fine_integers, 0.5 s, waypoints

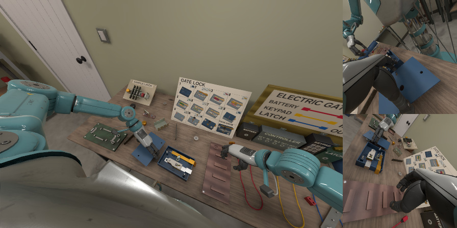R 372 -111 117, 0 0 -100, 51 86 0, 41, tips 14 19 124, 21 74 125, 4 75 125. L 288 267 36, -1 -7 -100, 20 98 -7, 96, tips 8 17 120, 23 -120 118, 3 -103 127. Base. Camera 104 35 619, 59 30 -75, 45 -89 0
37180,-11144,11719,8259,30289,-45,4050,1445,1896,12386,2112,7427,12501,396,7467,12514,28769,26719,3556,-3219,-31208,1116,9600,794,1699,11984,2269,-11993,11758,280,-10349,12722,0,0,0

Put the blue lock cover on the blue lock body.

37157,-11170,11720,8259,30288,-44,4064,1460,1883,12388,2109,7434,12498,400,7475,12510,28806,26630,3912,-3213,-31215,1117,9600,679,836,12242,2255,-12053,11714,316,-9358,12809,-4,6,-2
